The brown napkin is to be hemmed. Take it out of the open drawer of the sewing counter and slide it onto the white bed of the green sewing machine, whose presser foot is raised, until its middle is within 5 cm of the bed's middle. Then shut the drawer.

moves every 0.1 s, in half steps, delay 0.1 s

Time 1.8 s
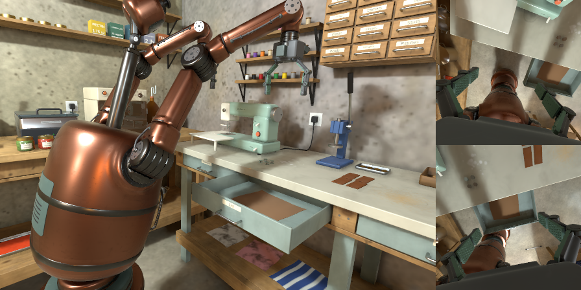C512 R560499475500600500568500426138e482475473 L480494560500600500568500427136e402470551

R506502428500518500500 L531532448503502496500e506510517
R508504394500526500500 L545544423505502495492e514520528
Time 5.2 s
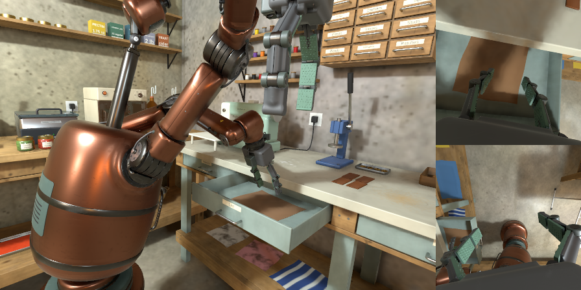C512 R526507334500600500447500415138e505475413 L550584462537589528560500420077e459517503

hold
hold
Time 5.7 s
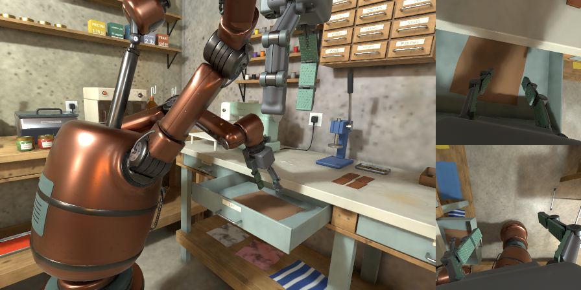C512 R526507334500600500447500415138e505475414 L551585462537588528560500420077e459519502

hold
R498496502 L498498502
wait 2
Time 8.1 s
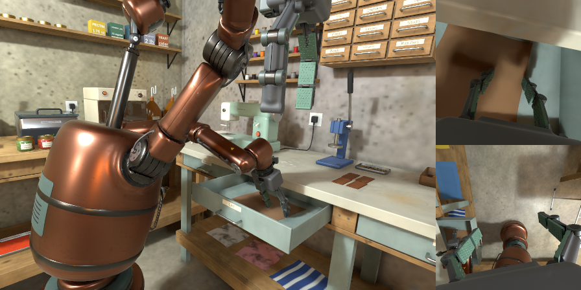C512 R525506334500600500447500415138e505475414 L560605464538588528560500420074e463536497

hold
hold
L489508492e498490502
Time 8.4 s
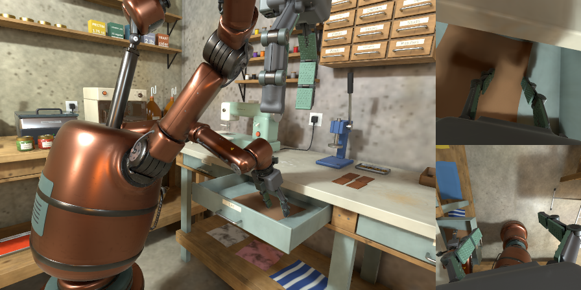C512 R525506334500600500447500415138e505475414 L560605464538588529560500420073e463536497

L480508483e496484503
L469508472e496480499
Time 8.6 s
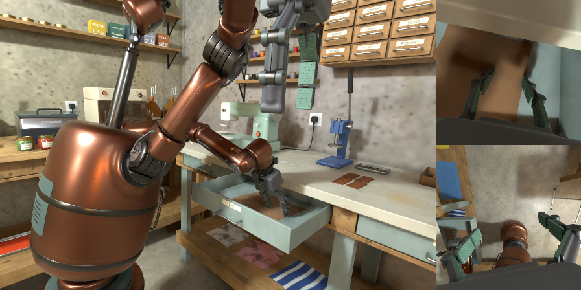C512 R525506334500600500447500415138e505475414 L560605464538588529560500420073e463536497

L460508464498500502490
L460508464
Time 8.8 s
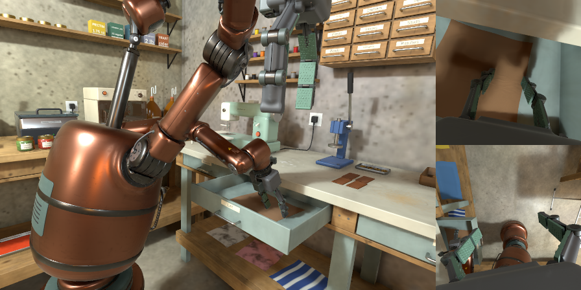C512 R525506334500600500447500415138e505475414 L558605462538588529560500420073e463534497

L464506467498500502490
L475506476498500502490
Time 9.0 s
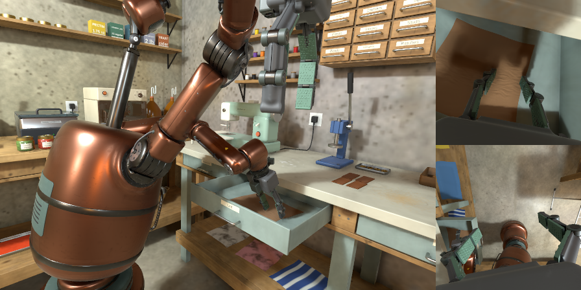C512 R525506334500600500447500415138e505475414 L555605460538588529560500420062e462532498

L486506486500500502490
L493506493498500502490
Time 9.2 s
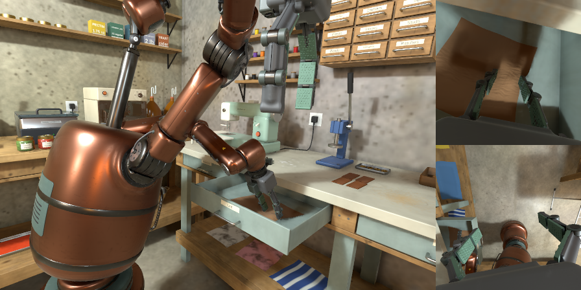C512 R525506334500600500447500415138e505475414 L553605458538588529560500420055e462531498

L495506495498500502490
L496506497498500502490
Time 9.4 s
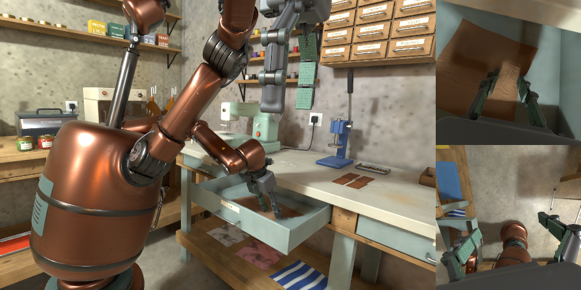C512 R525506334500600500447500415138e505475414 L553605457538588529560500420049e462531497

L498508500500500500490
L498508500500500500490
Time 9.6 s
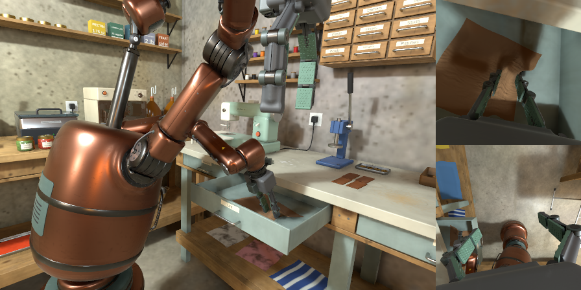C512 R525506334500600500447500415138e505475414 L553605457538588528560500420038e462531497

L498508500500500500490
L498510500500500502490
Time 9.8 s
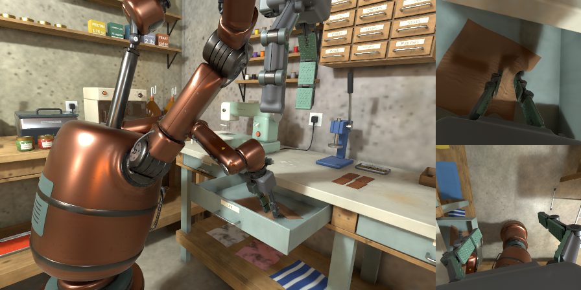C512 R525506334500600500447500415138e505475414 L553605457538588529560500420029e462531497

L500510500498500502490
L500510498498500502490
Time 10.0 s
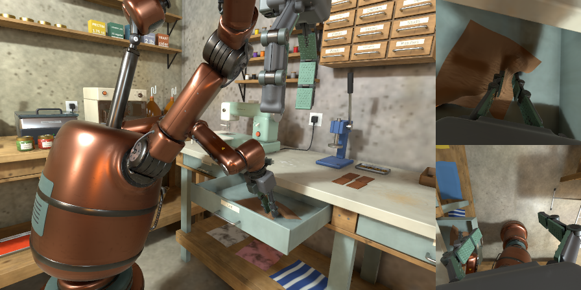C512 R525506334500600500447500415138e505475414 L553605457538588529560500420021e462531497

L496506497498502500491
L484490496500502500493
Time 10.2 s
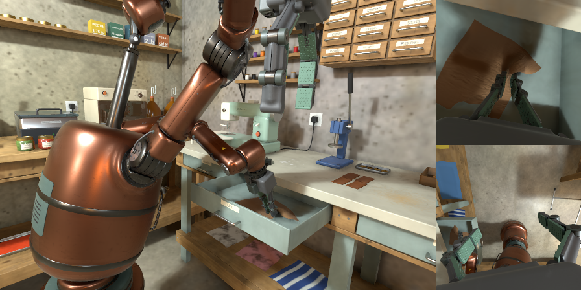C512 R525506334500600500447500415138e505475414 L553605457537588528560500420013e462531497

L472468496500502500494
L458440498500500500500e486438528
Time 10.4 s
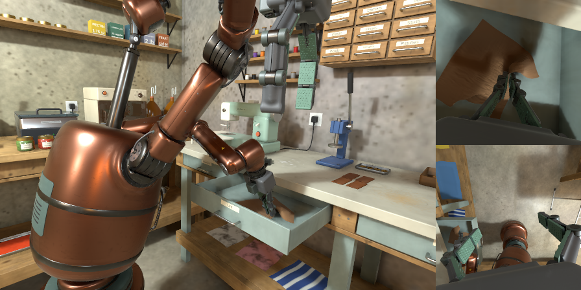C512 R525506334500600500447500415138e505475414 L552605457538588528560500420003e462531498

L445416501500498500495e479422536
L438400510e474412543
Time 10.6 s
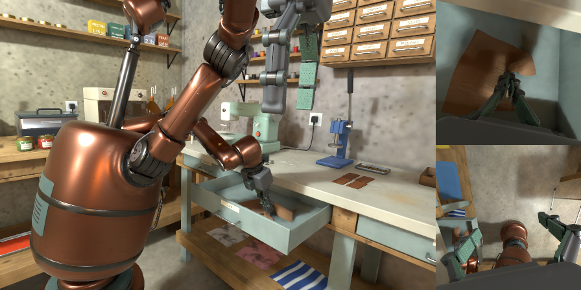C512 R526507334500600500447500415138e505475414 L550602457538588528560500420003e461527500

L435392522e471412555
L437384536500500502500e465410566
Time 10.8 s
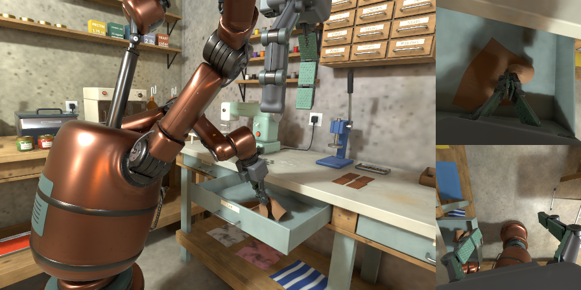C512 R525506334500600500447500415138e505475414 L544593457538588528560500420002e460520503

L435378548e460410569
L436374556e454412571
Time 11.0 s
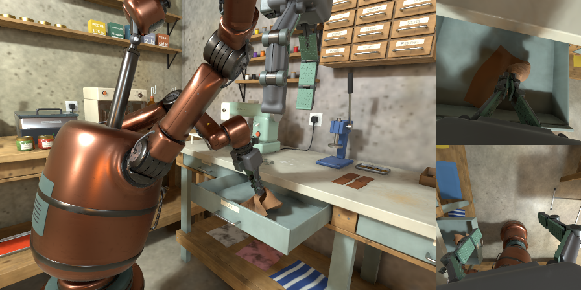C512 R526506334500600500447500415138e505475414 L539584460538588528560499420002e457513508

L438374558e450418570
L439374563e449424566
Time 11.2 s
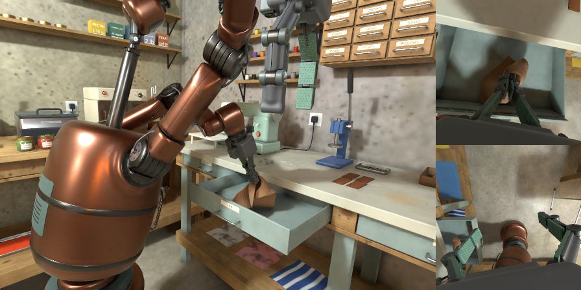C512 R525506334500600500447500415138e505475414 L535574464538588528560499420002e454506514

L441374563e445428563
L443372565e443434561
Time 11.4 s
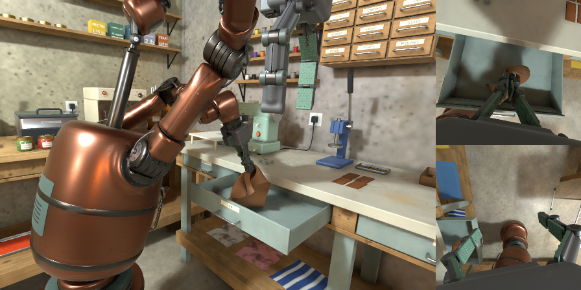C512 R525506334500600500447500415138e505475414 L530565469538588528560499420002e450500520

L445374565e440438557
L449378564
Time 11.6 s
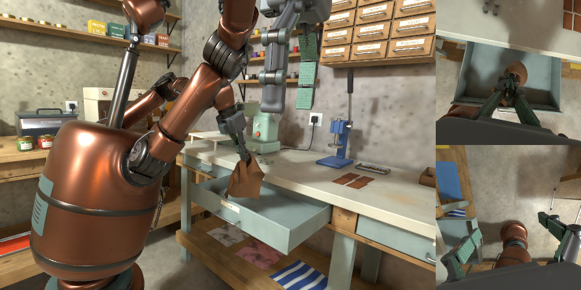C512 R525506334500600500447500415138e505475414 L526555474538588528560499420002e446494525

L452386560
L459404551
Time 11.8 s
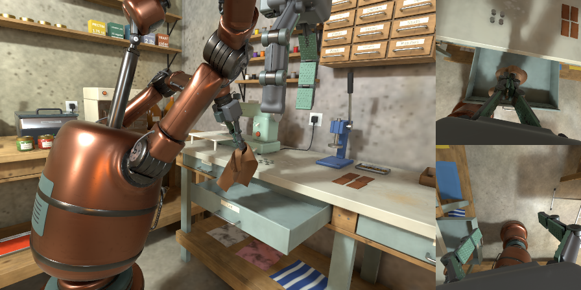C512 R525506334500600500447500415138e505475414 L522546479538588528560499420002e441490529

L466424540
L478454525
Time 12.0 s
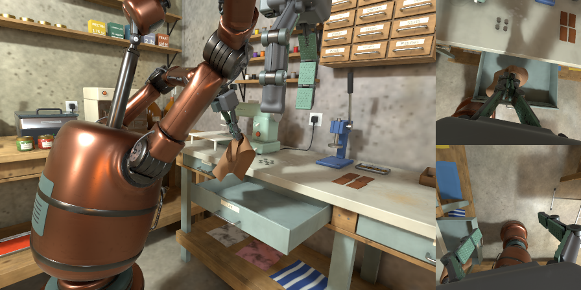C512 R525506334500600500447500415138e505475414 L519538483538588528560499420002e437487533

hold
hold
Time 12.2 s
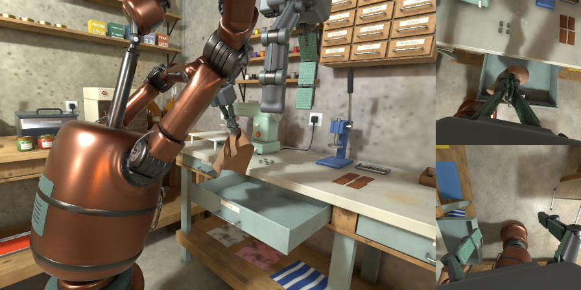C512 R525506334500600500447500415138e505475414 L517534485538588528560500420002e435485535

hold
hold
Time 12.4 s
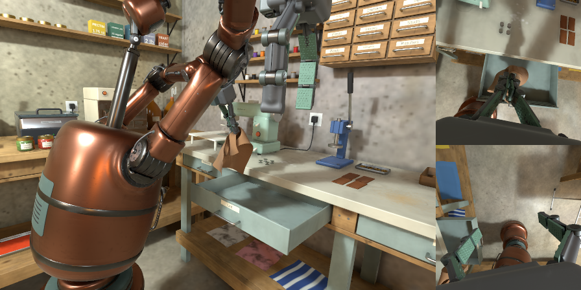C512 R525506334500600500447500415138e505475414 L517534485538588528560500420002e435485535

hold
hold
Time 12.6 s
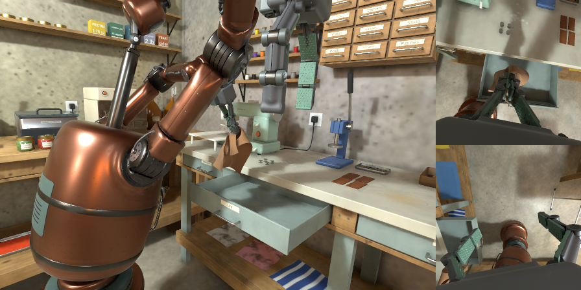C512 R525506334500600500447500415138e505475414 L517534485538588528560500420002e435485535

hold
hold
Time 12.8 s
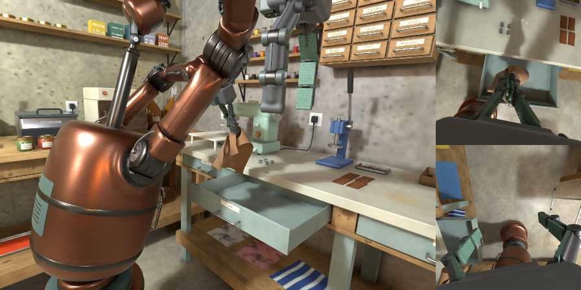C512 R525506334500600500447500415138e505475414 L517534485538588528560500420002e435485535

hold
hold
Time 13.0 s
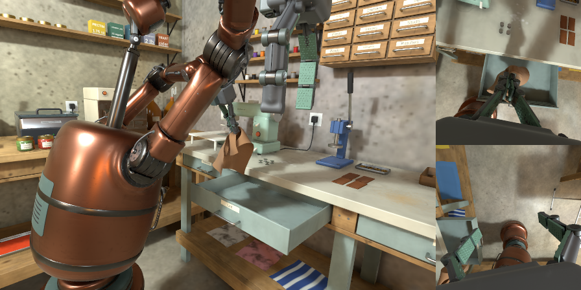C512 R525506334500600500447500415138e505475414 L517534485538588528560500420002e435485535

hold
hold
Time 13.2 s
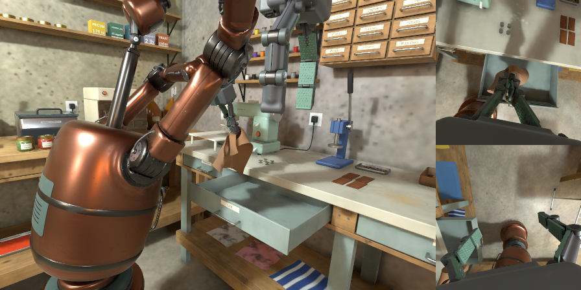C512 R525506334500600500447500415138e505475414 L517534485538588528560500420002e435485535

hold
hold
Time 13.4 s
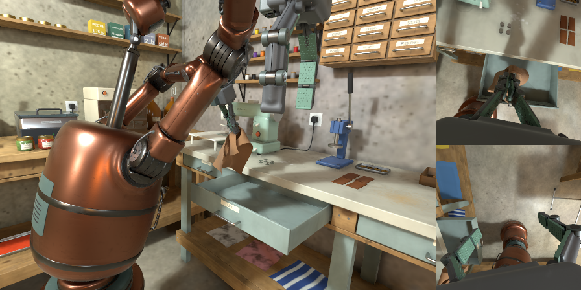C512 R525506334500600500447500415138e505475414 L517534485538588528560500420002e435485535

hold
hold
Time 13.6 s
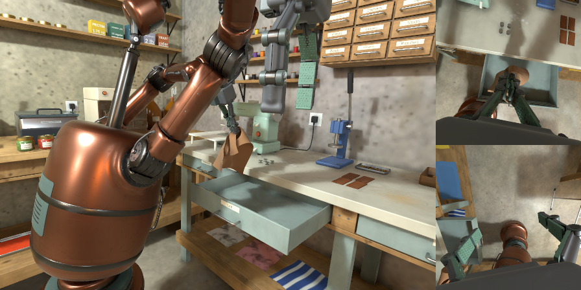C512 R525506334500600500447500415138e505475414 L517534485538588528560500420002e435485535

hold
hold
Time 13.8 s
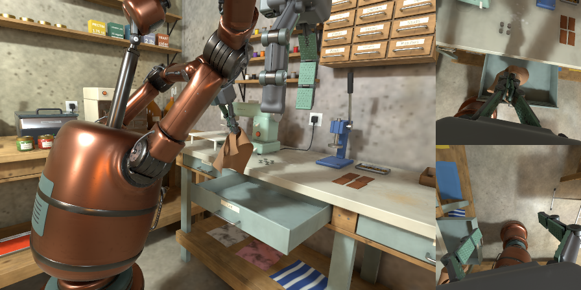C512 R525506334500600500447500415138e505475414 L517534485538588528560500420002e435485535

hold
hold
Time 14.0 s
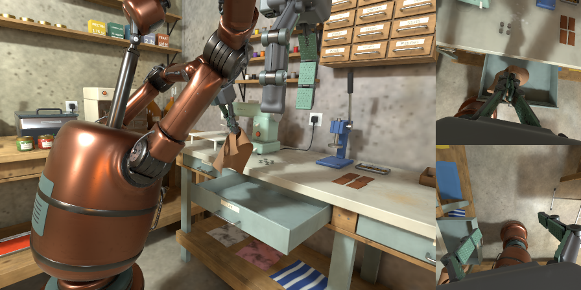C512 R525506334500600500447500415138e505475414 L517534485538588528560500420002e435485535

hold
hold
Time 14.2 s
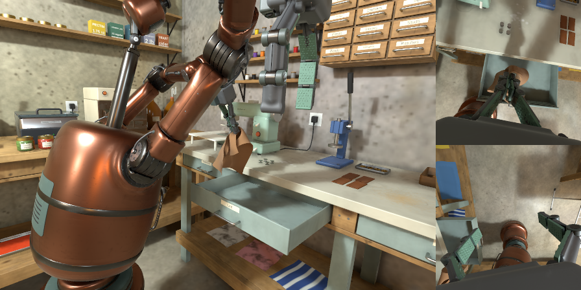C512 R525506334500600500447500415138e505475414 L517534485538588528560500420002e435485535

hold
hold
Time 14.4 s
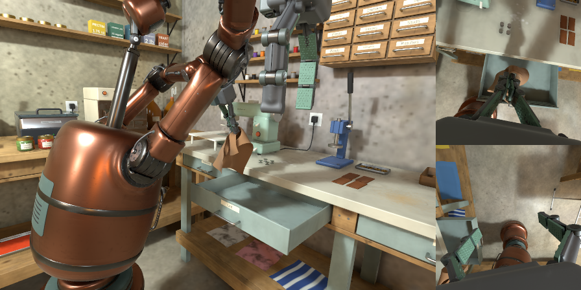C512 R525506334500600500447500415138e505475414 L517534485538588528560500420002e435485535

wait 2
L499494522
L500486546
L501476583500498500500
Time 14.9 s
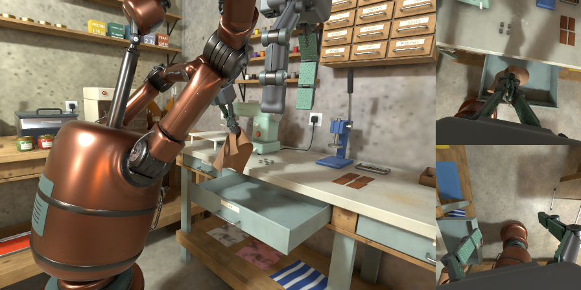C512 R525506334500600500447500415138e505475414 L517533486538588528560500420002e434485535

L504470609e469500566
L503466630500496500500
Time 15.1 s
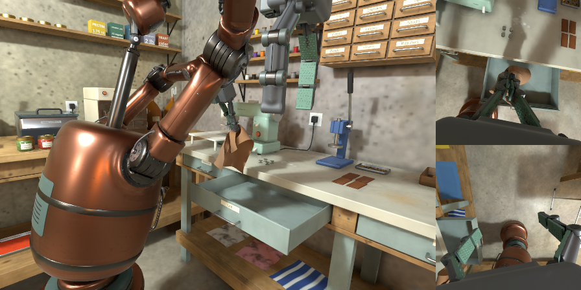C512 R525506334500600500447500415138e505475414 L517532493538588528560500420002e433485539

L504462640
L503460644500496500500
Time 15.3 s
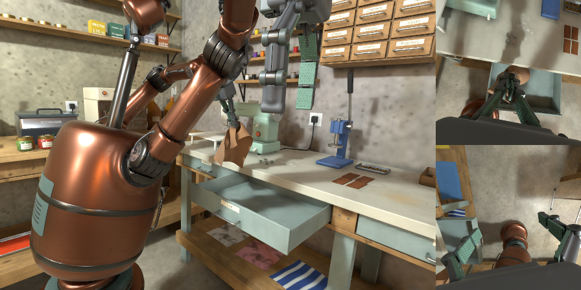C512 R525506334500600500447500415138e505475414 L518529503537588528561500421002e431485545

L503460646502496500500
L503460646502496500500
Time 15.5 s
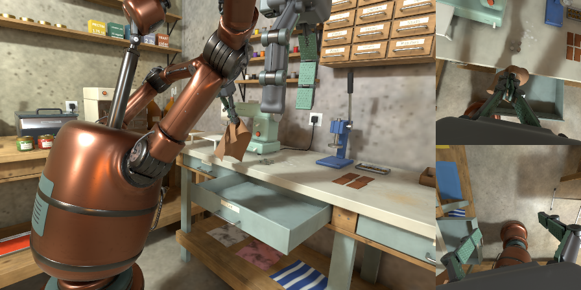C512 R525506334500600500447500415138e505475413 L518527511537588528561500421002e428486551

L503460646502496500500e462508557
L503460646502496500500
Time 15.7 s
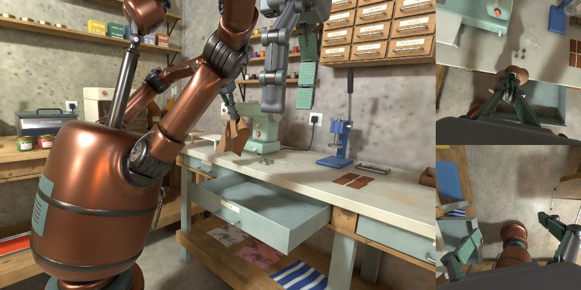C512 R525506334500600500447500415138e505475413 L519523525537588529562500422002e425487556

L503460646500496500500
L501462645500496500500
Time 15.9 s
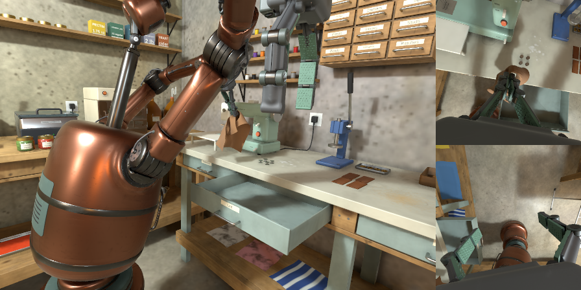C512 R525506334500600500447500415138e505475413 L519520536536588529563500422002e422487561

L499464647
L495472647502496500500
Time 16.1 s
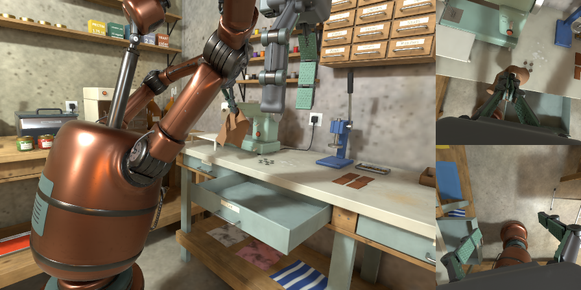C512 R525506334500600500447500415138e505475414 L520517548536589529563500423002e420488564

L489478646e468514540
L481488643
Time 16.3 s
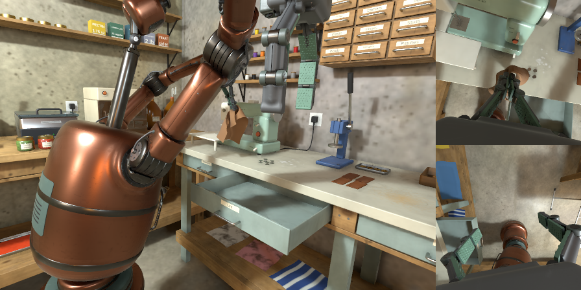C512 R525506334500600500447500415138e505475414 L519514559536589529564500423002e419490568

L475496640
L466506637
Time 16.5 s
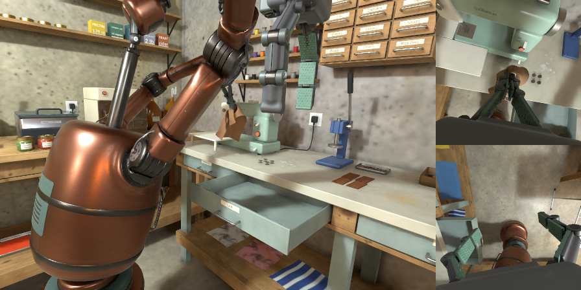C512 R525506334500600500447500415138e505475414 L518514570535589530564500423002e416491571

L460516634
L457524629e444528555
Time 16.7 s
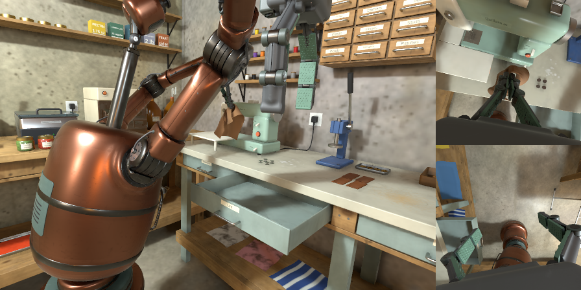C512 R525506334500600500447500415138e505475414 L516514581535589530564500424002e413493575

L453530623
L450540616
